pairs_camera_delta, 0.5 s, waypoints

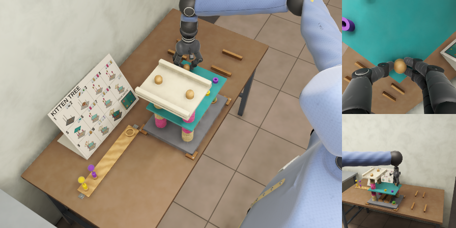R 77 -229 1711, 1 57 82, -99 10 -6, 22, tips 0 -23 176, 15 21 177, -15 23 178. Base. Camera 1501, -1 -56 -83

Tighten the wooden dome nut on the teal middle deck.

position x=-1 y=+0 z=-1 rotation rx=+0.7 ry=+30.5 rz=+44.0 grip=-15 thumb thumb_x=+0 thumb_y=+8 thumb_z=-3 index index_x=+0 index_y=-6 index_z=-2 middle middle_x=+0 middle_y=-8 middle_z=-2 | base forward=+0 left=+0 turn_left=+0.0
